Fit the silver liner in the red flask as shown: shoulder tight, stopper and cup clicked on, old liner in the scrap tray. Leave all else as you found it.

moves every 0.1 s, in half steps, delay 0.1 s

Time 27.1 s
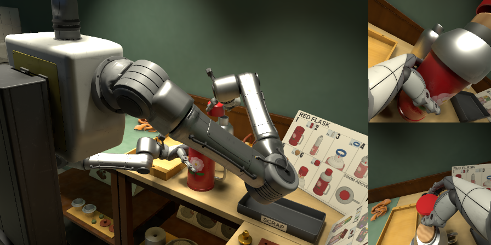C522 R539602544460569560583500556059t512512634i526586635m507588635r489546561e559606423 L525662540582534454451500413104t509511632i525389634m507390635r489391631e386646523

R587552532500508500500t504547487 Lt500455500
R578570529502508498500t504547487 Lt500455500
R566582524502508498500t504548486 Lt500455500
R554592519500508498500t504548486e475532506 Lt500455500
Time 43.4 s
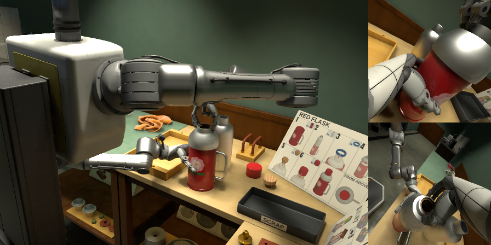C522 R525621539500600500421500561052t513515634i526584636m506583636r489543571e574554448 L525662540582534454451500413104t509512632i525390634m507390635r489391631e385647524

Rt502526495i499488497m500489495r500501498 Lt500459501
Rt505545488i498482495m500483493r500500497 Lt499459501
Rt505547485i497478495m499479493r500500497 Lt499459501
Rt505548484i497476494m499476492r500500497 Lt499459501
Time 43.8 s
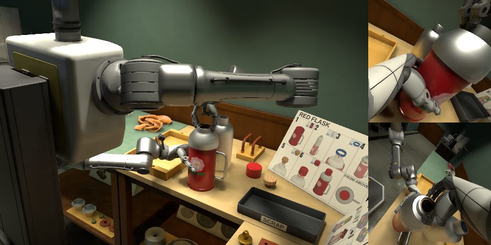C522 R526621540500600500421500561049t513516634i526582635m507582635r489543569e574554448 L525662540582534454451500413104t509512632i525389634m507390635r489391631e385647524

Rt505547484i497475494r500500497 Lt499459501
R498498500500498500500t505547484r500500497 Lt499459501
R498498500500486500500t505547484r500500497 Lt499459501
R498498500500472500500t505547484r500501497 Lt499459501
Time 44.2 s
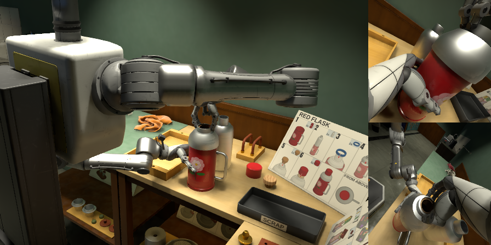C522 R526621540501600500420501560049t513517634i527582636m506582635r489543565e574554448 L525662540582534454451500413104t509512632i525389634m507390635r489391631e385647524

R496498500500452500500t505547484r500501497 Lt499459501r501510502
R496498498500436500500t505546484r500501497 Lt499459501
R496500498498414500500t505545484i497474493m501479492r500501498 Lt499459501
R496498498498398500500t504545484 Lt499459501r500509502
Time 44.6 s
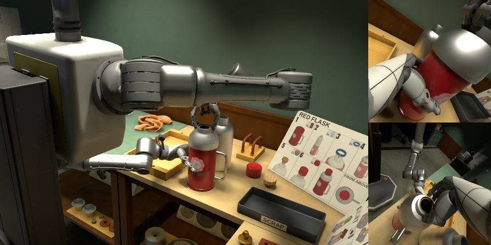C522 R526621540500600500404500528047t513518634i526583636m505580635r489545562e572558454 L525661540582534455452501412104t509512632i525390634m507390635r490391632e385647523

R496498500498390500500t504545484r500502499 Lt499459501
R498500500498390498500t504545484 Lt499459501
R498498498498390498500t504545484 Lt499459501
R498498498498390498500t504545484 Lt499459501r500508501
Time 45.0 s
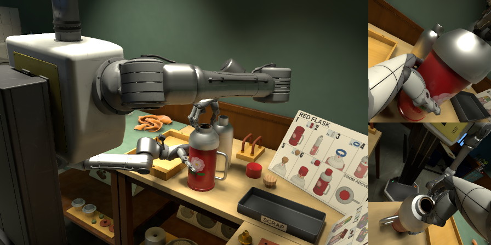C522 R525621540499600500412500453047t513518634i526583635m506580635r489547560e565559472 L525661540582534454451500413104t509512632i525389634m507389635r489390632e386647524

R500498498500390498500t504545484e448460580 Lt499459501
R500498498500390498500t504545484e449432574 Lt499459501
R500498500500390496500t504545484e446412567 Lt499460501r501509502
R502498500500390496500t504545484e449416556 Lt499460501
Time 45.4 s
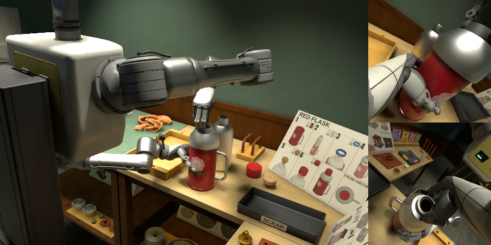C522 R525621539499600500471500404047t513518634i526583635m506580635r489547560e555551487 L525661540582534454451500413104t509511632i525389634m507389635r489390632e386646524

R502498500500392498500t504545484e454418540 Lt499460501
R502498500500392498500t504545484 Lt499460501
R504498500500390498500t504545484 Lt499460501r500509501
R502498502502390498500t504545484 Lt499460501
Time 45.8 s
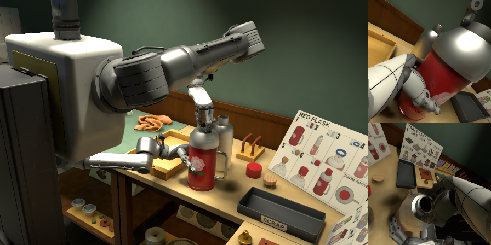C522 R525621539500600499547499412047t513518634i526583635m506580635r489547560e546535496 L525661540582534454451499413104t509511632i525389634m507389635r489390632e386646524

R502498502502390500500t503545484e495448491 Lt499460501
R500498502502392500500t503545484 Lt499460501
R500498502502390500500t503545484e519464470 Lt498460501i499540503
R500498502502390500500t503545484 Lt498460501
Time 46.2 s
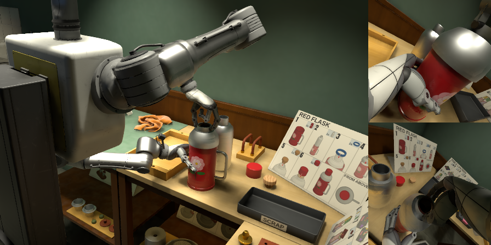C522 R525620539500600499595500470047t513518634i526582635m506580635r489547560e545524494 L525661540582534454451499413104t509511632i524388634m507389635r489390632e386646525

R500498502502390500500t503545484 Lt498460501
R498498502502390502500t503545484 Lt498460501
R496498500502390502500t503545484 Lt498460501
R496498500502392502500t503546485m500479493 Lt498460501m498521500
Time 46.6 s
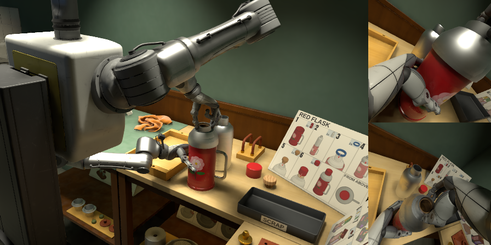C522 R526620539500600499589500546047t513518634i526582635m506580635r489547560e552518484 L525661540582534454451499413104t509511632i525388634m507389635r489390632e386646524

R496498500502406500500t503545485e534478433 Lt498460501
R496498500502426500500t503545484 Lt498460501
R494498499502456502500t503545484 Lt498460501
Rt503545484 Lt498460501
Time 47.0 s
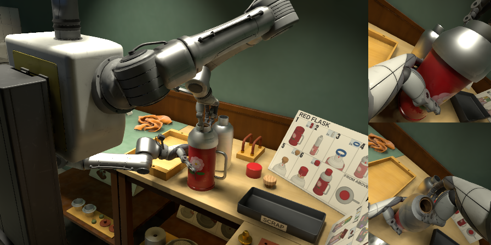C522 R526620540501600500546500589047t513518634i526582635m506580635r489547560e559513471 L524661540582534454452500413104t509511632i525388634m507389635r489390632e385646523

Rt503545484 Lt498460501
Rt503545484 Lt498460501
R498498500500500500500t503545484 Lt498460501
Rt503545484 Lt498460501
Rt503545484 Lt498460501
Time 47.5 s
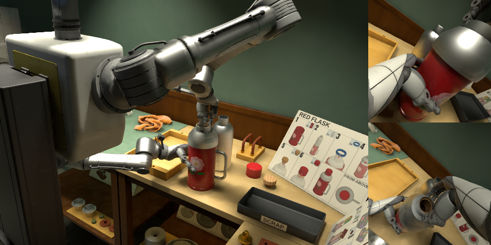C522 R526620540501600500542500591047t513518634i526582635m506580635r489547560e560512469 L524661540582534455452500412104t509511632i525388634m507389635r489390632e385646523

Rt503545484 Lt498460501
Rt502540488i498478495m500482494 Lt498460501
Rt500517497i499491499m500492498 Lt498460501
R494498497500504500500t500499500i499500500m500500501 Lt498460501
Ri500501500m500501500 Lt498460501
R494498499500504502500i500501500 Lt498460501
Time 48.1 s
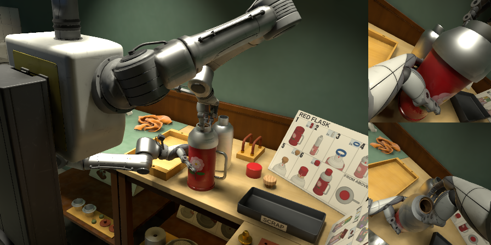C522 R526620539501600500543500590050t513515634i526583636m506581636r489547560e560512469 L525662540582534455452500413104t509511632i525389634m507389635r489390632e385646523

R496496500t500501500i500501500m500500499 Lt498460501
R498494498t500499500i500502500m500501500 Lt498460501
R498490498500512500500t499496500i500505500m500504500r500499502 Lt498460501
R496488498500528500500t499494499i500508499m501509499r500499505 Lt498460501
